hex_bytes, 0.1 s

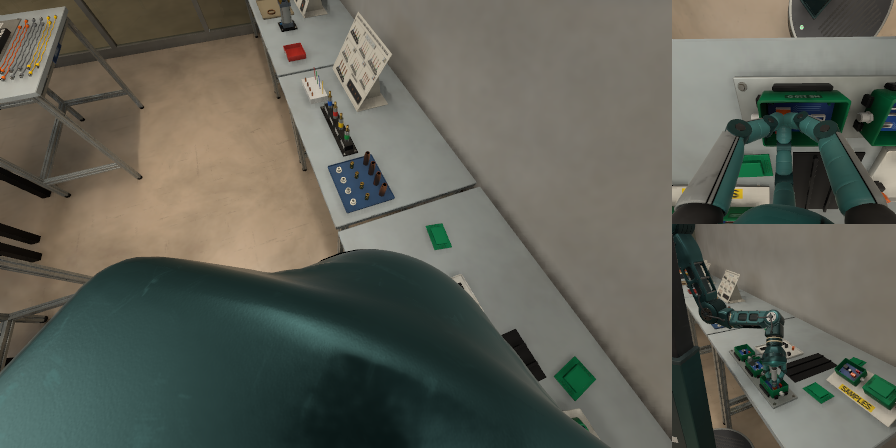R 334 801 -274, 1 100 -1, 20 1 98, 0, tips 0 -8 153, 6 3 153, -7 4 153. Base. Camera 859, 0 90 43, 100 0 0

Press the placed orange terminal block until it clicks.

800800800800800800F088008347CC7B37DA7B184F7CC7B2800800800
